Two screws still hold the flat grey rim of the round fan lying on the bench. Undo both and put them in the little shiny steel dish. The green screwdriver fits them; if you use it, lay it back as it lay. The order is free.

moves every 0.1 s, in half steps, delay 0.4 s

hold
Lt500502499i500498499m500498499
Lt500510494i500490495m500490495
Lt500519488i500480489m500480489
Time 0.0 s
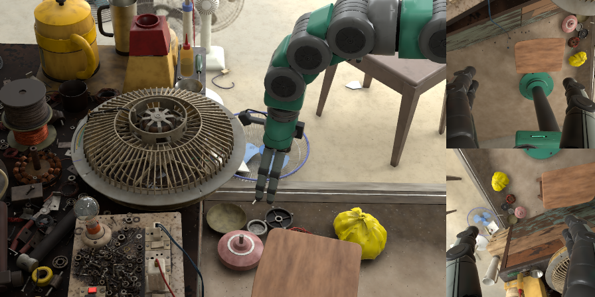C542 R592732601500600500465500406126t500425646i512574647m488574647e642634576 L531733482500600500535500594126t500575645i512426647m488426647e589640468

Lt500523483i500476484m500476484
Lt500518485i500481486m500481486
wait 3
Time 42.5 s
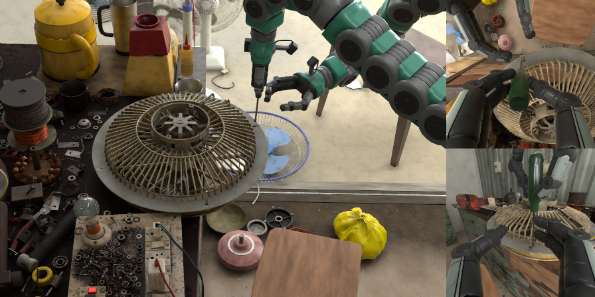C542 R540763577423499436436495577039t500471645i512528646m488527647e617707608 L527749574499600504490504401012t500516644i512485646m488490646e574688532

L506504491m500513494
L502500498t500482492i500516493
R500500500
hold
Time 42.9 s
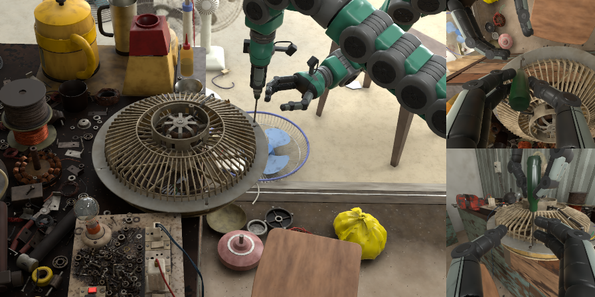C542 R540763577423499436436495577039t500471645i512528646m488527647e617707608 L526749572498600506491506401012t500517644i512486646m488490647e578681530

R500500500
L500500500
hold
hold
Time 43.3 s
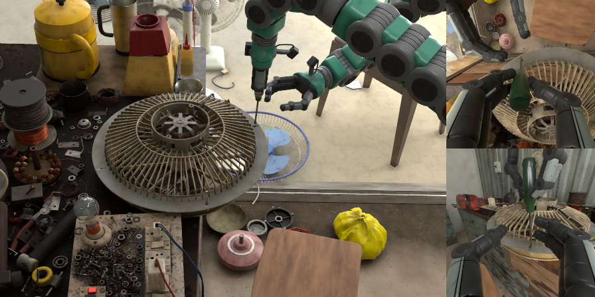C542 R540763577423499436436495577039t500471645i512528646m488527647e617707607 L527750572498600507491506401012t500517645i512485646m488490646e578680530

L500502498
L499502496
hold
hold
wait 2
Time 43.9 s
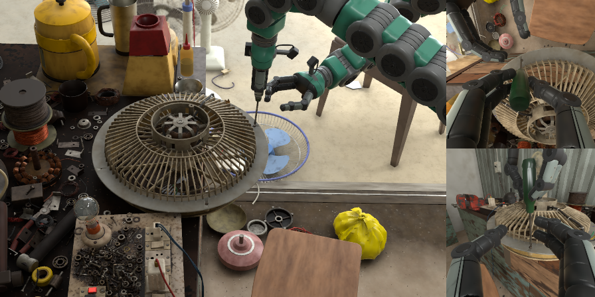C542 R540763577423499436436495577039t500471645i512528646m488527647e617707608 L527750572498600507491506401012t500517645i512485646m488490646e578680529

hold
hold
L500504500
L500506500
hold
L500502500
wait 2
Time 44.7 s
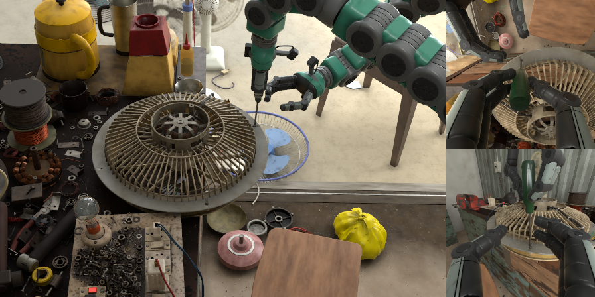C542 R540763577423499436436495577039t500471645i512528646m488527647e617707608 L527751572498600507491506401012t500517645i512485646m488490646e578680529

L502502498502478498500t500478490i500519492m500516493
L502502498502452498500t500476488i500521490m500518491
L502502500504422497500t500475487i500522490m500519491
L502502500503400495500
L500502498505386495500e519514513
L502502500505384495500
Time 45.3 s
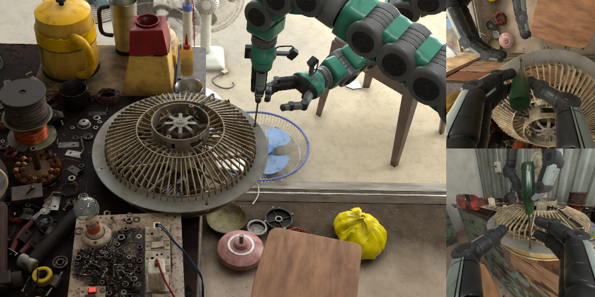C542 R540763577423499436436495577039t500471645i512528646m488527647e617707608 L527751571498600507506507400012t500517644i512486646m488490646e579679529

L504502499503388495500
L504504499503392493500e515516514
L502502502503394495500e513514514
R500500500 L500500500503394495500e509502506
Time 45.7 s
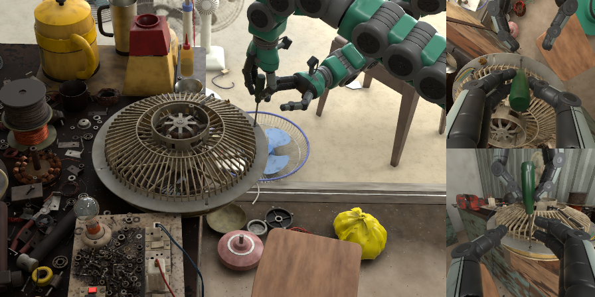C542 R540763577423499436436495577039t500471645i512528646m488527647e617707608 L527751571496600508573509432011t500516644i512486646m488490646e583681531

L503500504503394495500e507500507
L502502502505394495500e505502505
L500500502505394495500e503502506
L500500502503394495500e501502506
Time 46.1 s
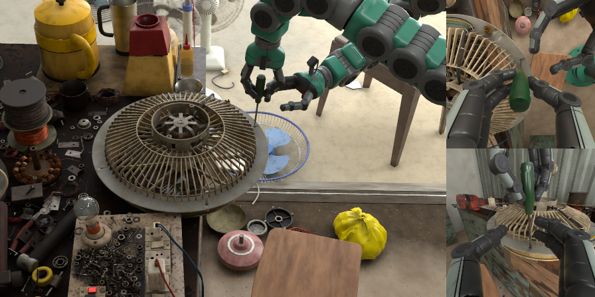C542 R540763577423499436436495577039t500471645i512528646m488527647e617707608 L528751571494600507600506501011t500516644i512486646m488490646e585683533

L500502502503392495500e497500505
L501502504505392495500e496496503
L498500502505396495500e492498500
L499500504503414495500e489494498
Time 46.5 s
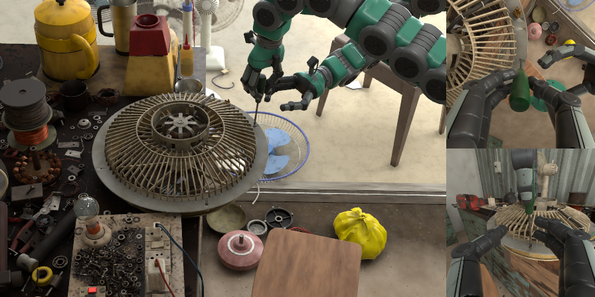C542 R540763577423499436436495577039t500471645i512528646m488527647e617707608 L528751571493600505572501569011t500516644i512486646m488490646e586683534

L499500504502438498500e489486494
L498496500502476500500e490478488
L500492500500504500500e493480487
L500492498500512500500e497488493
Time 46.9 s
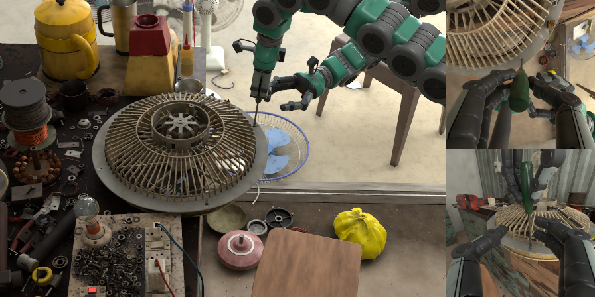C542 R540763577423499436436495577039t500471645i512528646m488527647e617707608 L528751572494600503505498600011t500516644i512486646m488490646e585682534

Le500496498
Lt500481492i500518492m500515493
Lt500483493i500516493m500513494
L500500500500504500500
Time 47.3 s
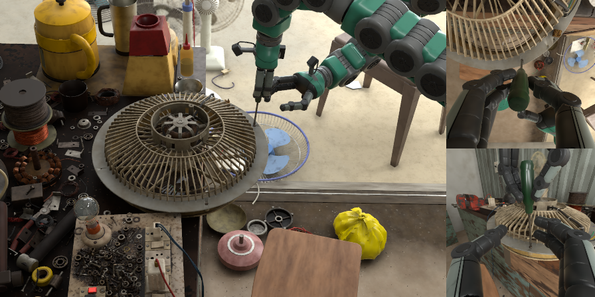C542 R540763577423499436436495577039t500471645i512528646m488527647e617707608 L528750572494600503504497600011t500516644i512486646m488490646e583679533

L500500500498522500500
L500500500496546503500
L500500502497576505500
L498498502495600507500
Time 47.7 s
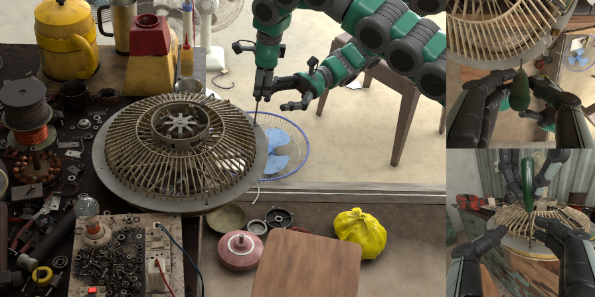C542 R540763577423499436436495577039t500471645i512528646m488527647e617707608 L528750572494600503506497600012t500517645i512486646m488490646e583679532

L498498500495610507500t500480491i500518492m500515493
L498496500495612505500t500477489i500520491m500517492
L498498500495612505500t500475487i500522489m500519490
L498502500493614505500
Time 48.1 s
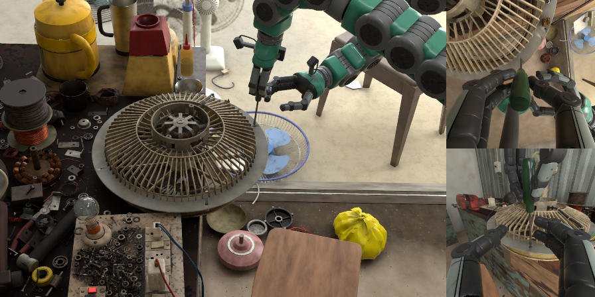C542 R540763577423499436436495577039t500471645i512528646m488527647e617707608 L528750572492600503552501586012t500517645i512486646m488490646e583676531

L498500502495614505500
L496500501495612505500m500519491
L496500501495612505500
L496500503495614505500
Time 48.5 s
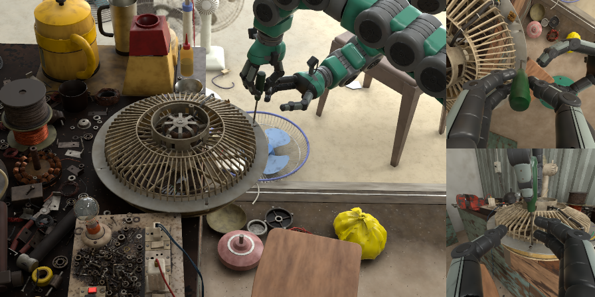C542 R540763577423499436436495577039t500471645i512528646m488527647e617707608 L528750572492599505597507522011t500516644i512486646m488490646e581673528

L496500503495614505500
L497500505495612505500
L497498505495612505500
L497498505495606505500
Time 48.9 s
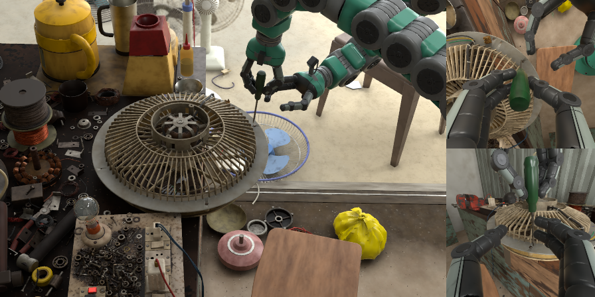C542 R540763577423499436436495577039t500471645i512528646m488527647e617707608 L527750572493599508583510445011t500516644i512486646m488490646e579674526

L499500504494586503500
L499500504496560503500e489520504
L500502502498532500500e497506505
L500498502500512500500t500478490i500519491m500517492
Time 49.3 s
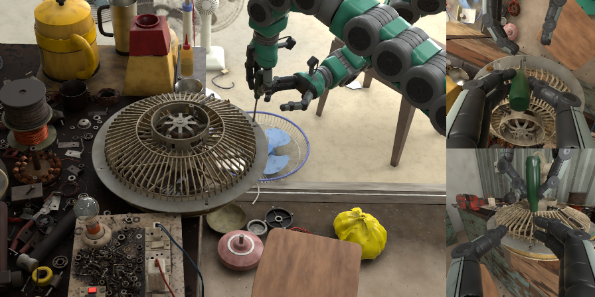C542 R540763577423499436436495577039t500471645i512528646m488527647e617707608 L526749574496600508511508401011t500516644i512486646m488490646e575679525

Lt500483493i500516493m500513494
hold
L498498498
hold
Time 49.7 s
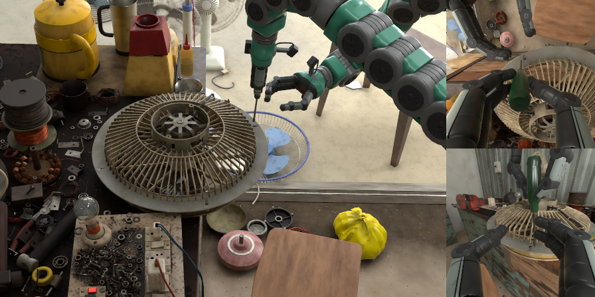C542 R540763577423499436436495577039t500471645i512528646m488527647e617707608 L526750574497600507491507401011t500516644i512486646m488490646e574682525

hold
L498498498
hold
hold
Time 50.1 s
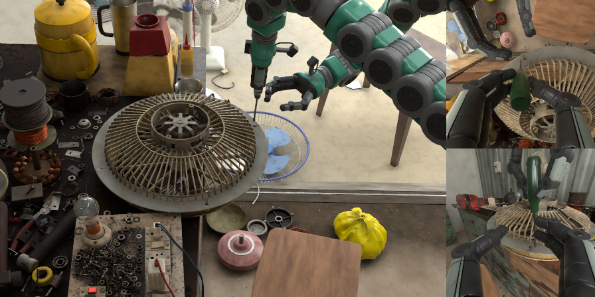C542 R540763577423499436436495577039t500471645i512528646m488527647e617707608 L526749574497600507491507401012t500517645i512486646m488490646e574682525

hold
L503498493498498500500
L504498489496498499500
L504500489
L501504494
hold
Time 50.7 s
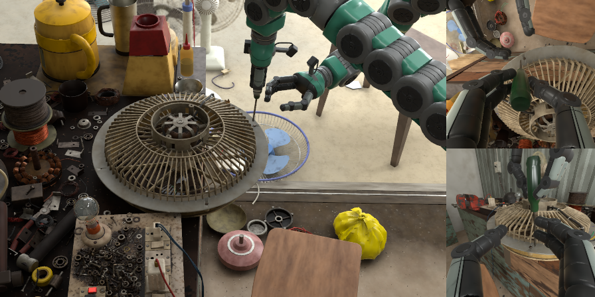C542 R540763577423499436436495577039t500471645i512528646m488527647e617707608 L526749574497600507491507401012t500517645i512486646m488490646e574681525

hold
hold
hold
hold
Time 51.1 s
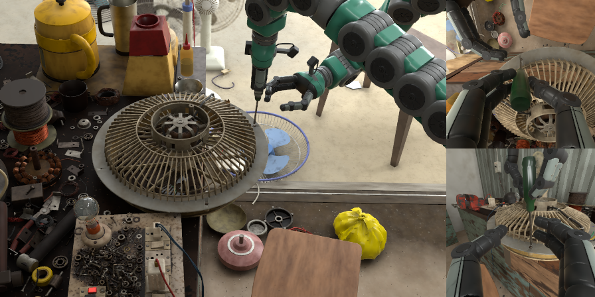C542 R540763577423499436436495577039t500471645i512528646m488527647e617707608 L526749572497600505492505400012t500517645i512486646m488490646e574680525

L502500500
L502502502
hold
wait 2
L502500498
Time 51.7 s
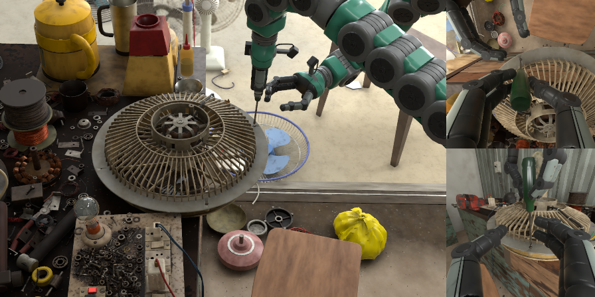C542 R540763577423499436436495577039t500471645i512528646m488527647e617707608 L527749572497600505492505400012t500517645i512486646m488490646e574680525

hold
L500500498
hold
hold
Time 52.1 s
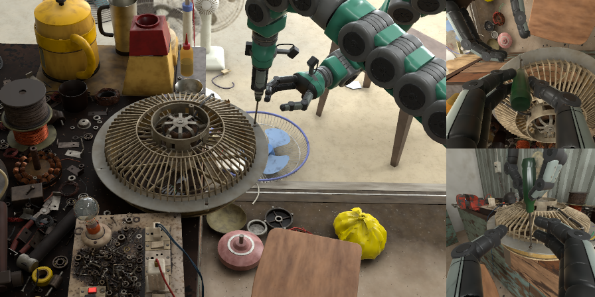C542 R540763577423499436436495577039t500471645i512528646m488527647e617707608 L527750572497600505492505400012t500517645i512486646m488490646e574680525

hold
L500498502
L501498504
L500500502
L500502498
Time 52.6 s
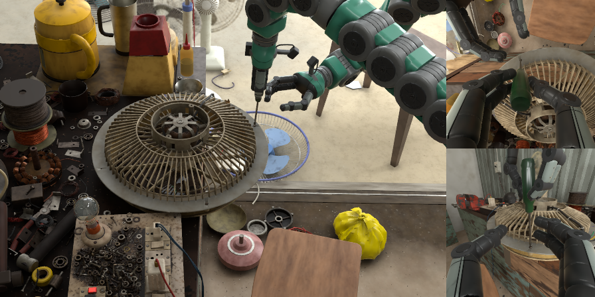C542 R540763577423499436436495577039t500471645i512528646m488527647e617707608 L527750571497600505492505400012t500517645i512486646m488490646e574680525

hold
hold
hold
L500502500
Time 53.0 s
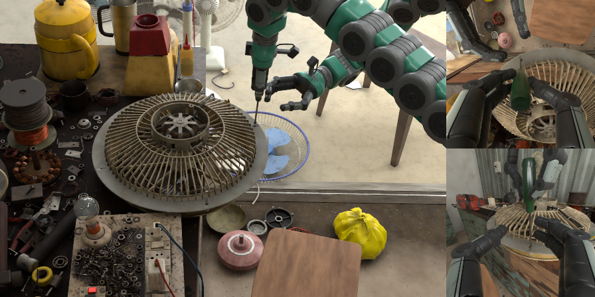C542 R540763577423499436436495577039t500471645i512528646m488527647e617707608 L527750572497600505492505400012t500517645i512486646m488490646e574680525

hold
hold
hold
L500506500
L500510498
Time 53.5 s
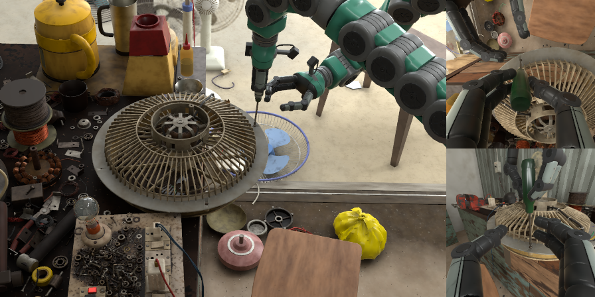C542 R540763577423499436436495577039t500471645i512528646m488527647e617707608 L527750572497600505492505400012t500517645i512486646m488490646e574680525

Lt500482492i500515494m500512495
Lt500479490i500517493m500514494
Lt500477488i500519491m500516492
Lt500474487i500521490m500519491
Rt500497500i500503500m500504500
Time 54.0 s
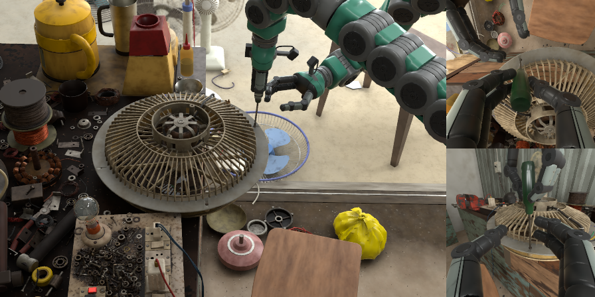C542 R540763577423499436436495577039t500471645i512528646m488527647e617707608 L527751571497600505492505400012t500517645i512486645m488490646e574680524

Rt500491500i500508500m500509500 L500498500t500475487
Rt500487500i500512500m500513500 L500492502
L500492502
L501496504t500477488i500519491m500517492
L500498502t500483493i500515494m500512495
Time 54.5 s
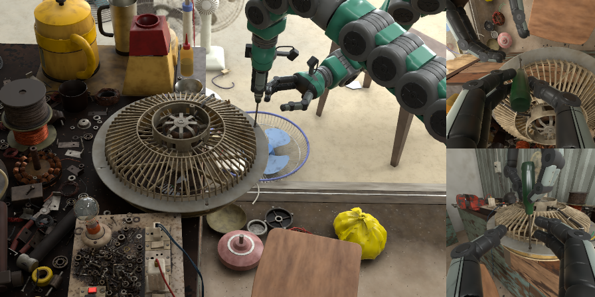C542 R540763577423499436436495577049t500466645i512533646m488533647e617707608 L527750571497600506492505400011t500516644i512486645m488490646e574680524

L500500498
hold
Lt500482492
hold
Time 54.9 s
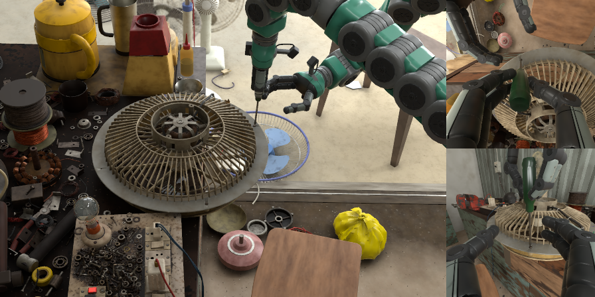C542 R540763577423499436436495577065t500458645i512540646m488540647e617707608 L527750572497600505492505400011t500517644i512486645m488490646e574681525

hold
L501500504
L501498504
L500500502
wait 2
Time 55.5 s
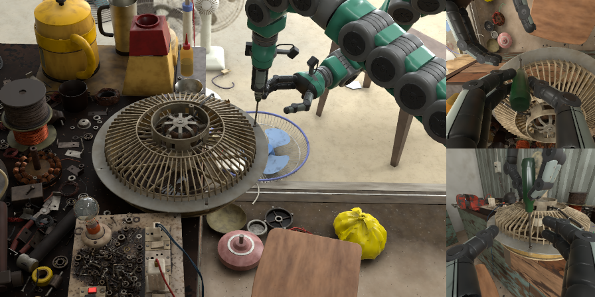C542 R540763577423499436436495577065t500458645i512540646m488541647e617707608 L527750572497600505492505400012t500517645i512486646m488490646e574680525

hold
L500500498
hold
L500500498
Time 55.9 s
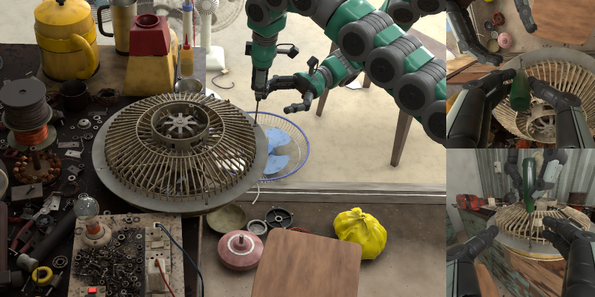C542 R540763577423499436436495577065t500458645i512540646m488541647e617707608 L527750572497600505492505400012t500517645i512486646m488490646e574681525

hold
hold
L500504500
L500506500
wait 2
